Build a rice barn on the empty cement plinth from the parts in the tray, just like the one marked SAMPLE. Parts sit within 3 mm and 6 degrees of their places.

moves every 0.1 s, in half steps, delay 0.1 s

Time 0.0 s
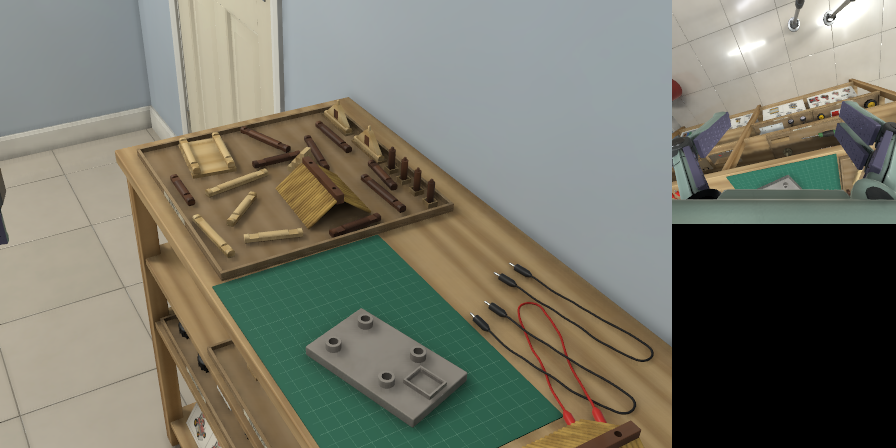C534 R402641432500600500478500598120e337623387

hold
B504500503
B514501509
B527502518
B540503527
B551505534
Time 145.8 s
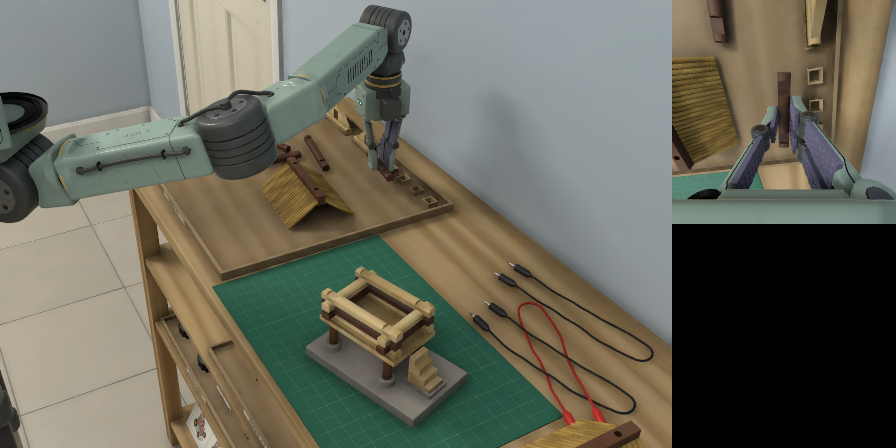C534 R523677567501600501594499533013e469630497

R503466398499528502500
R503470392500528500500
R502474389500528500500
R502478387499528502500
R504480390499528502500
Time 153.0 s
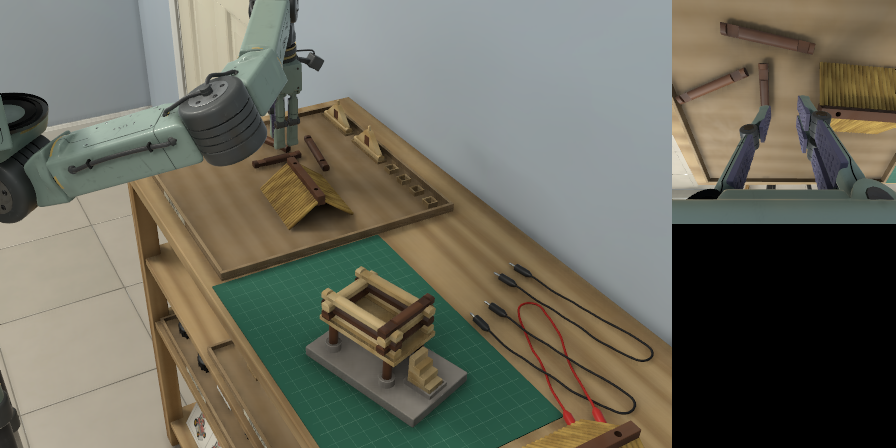C534 R476673583500600499548500412032e465621492

R491528529
R496522511
hold
R500504500
hold
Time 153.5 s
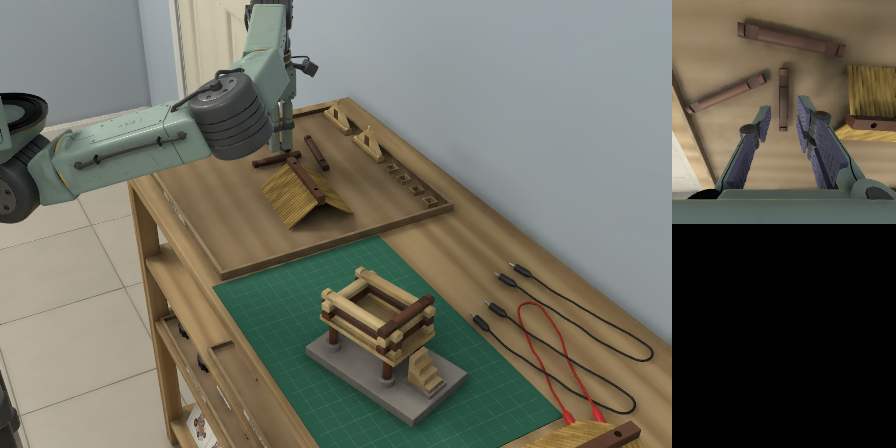C534 R475678589500600499547500412032e467623499

hold
R500522500502502501500
R500542500
R500542500
R500526500
R500516500
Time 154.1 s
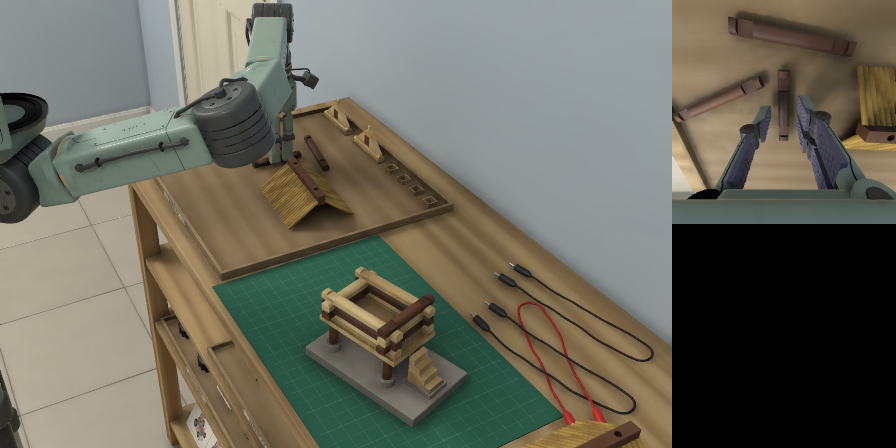C534 R475685589500600500546500411032e468626499

R500510500
hold
hold
R500500500500500500468
hold
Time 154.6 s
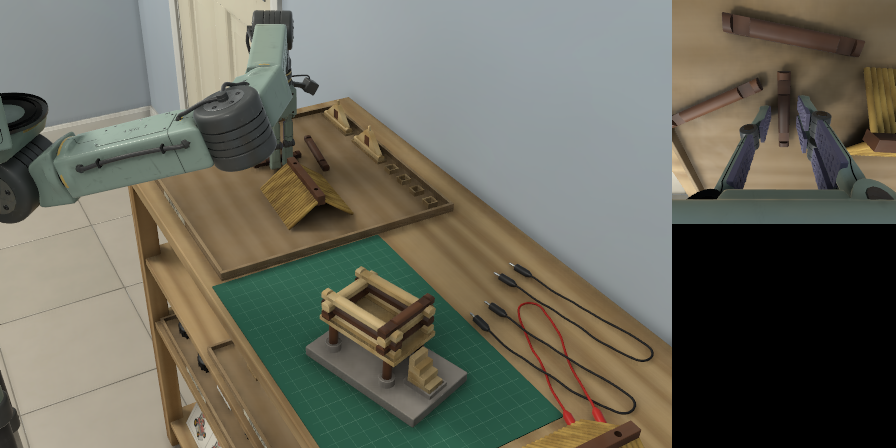C534 R475687589500600500546501411032e468627499

hold
hold
hold
hold
hold
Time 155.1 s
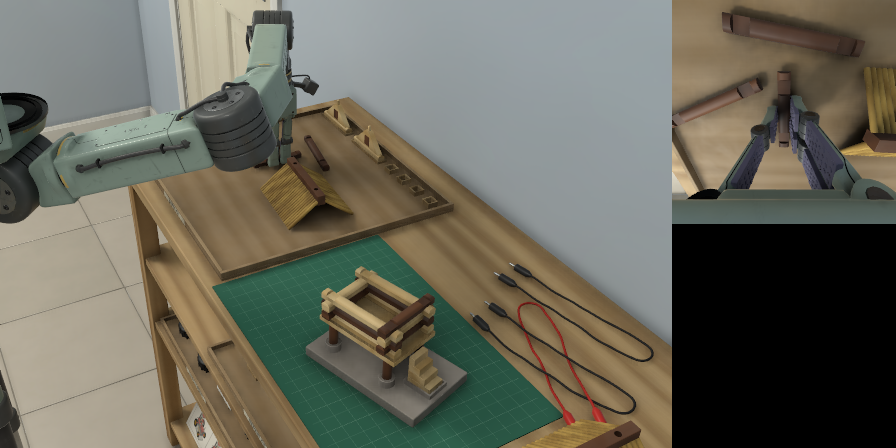C534 R475687589500600500546500411014e468627499

hold
hold
hold
R501486498
R502468494500498500500
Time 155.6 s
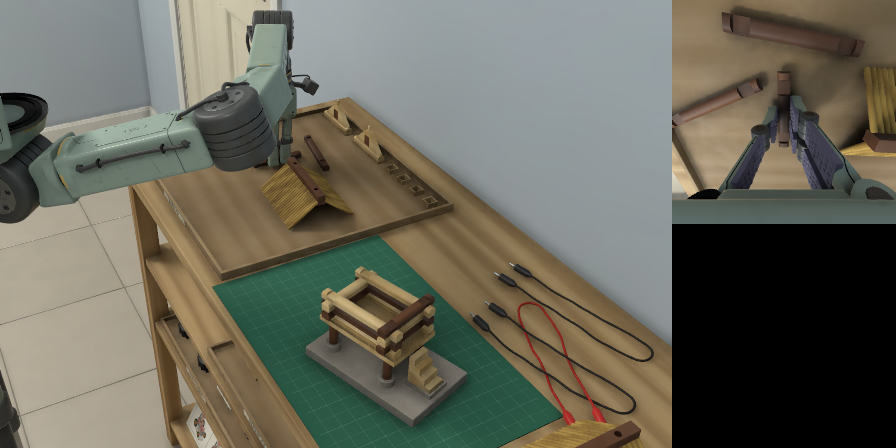C534 R475687589500600500546500411013e468627499

R505446478500496500500
R511434459500496500500
R519434433500494500500
R523442413498492499500
R525454401498492499500
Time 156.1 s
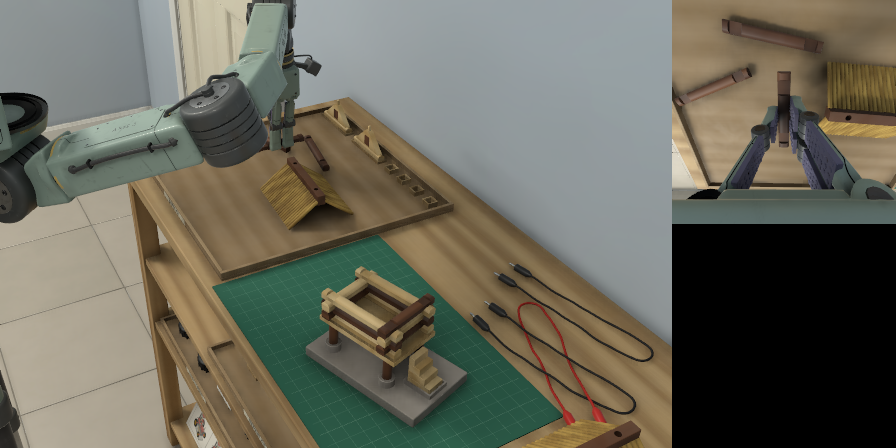C534 R477673580500600501549501413013e465622491

R527462395498492499500
R530472394499492502500
R530478392499492502500e468516423
R531482390497492501500e465518426
R528484391498492499500e463516432
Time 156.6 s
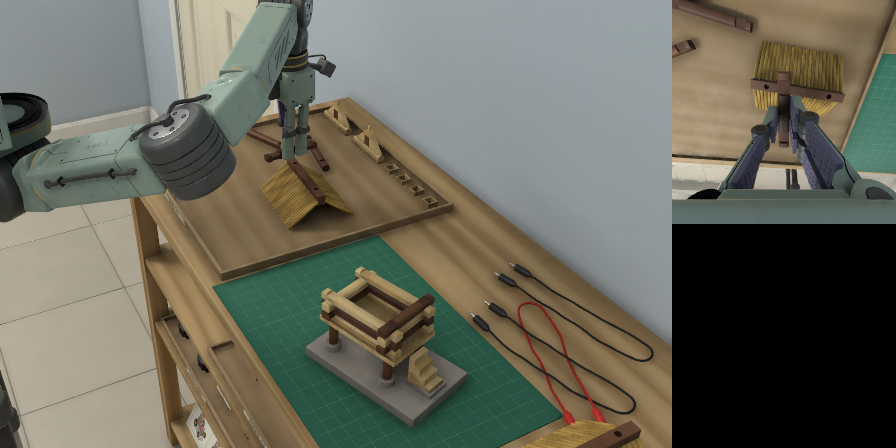C534 R484664553500600501556501417013e456622468

R528484391498492499500
R531484388498492499500
R530486392497492501500e447488448
R531486390497492501500e444484451
R529486390500492500500e451496455
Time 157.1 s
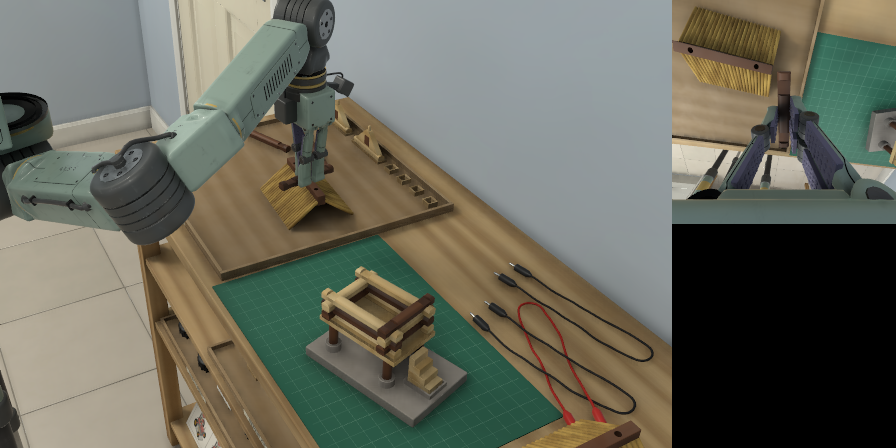C534 R492659523500600500562500421013e444624451

R530486392500492500500e458504461
R531486390498492499500e453486468
R528486391498492499500e457484476
R529486390498492499500e465494478
R531488388498492499500
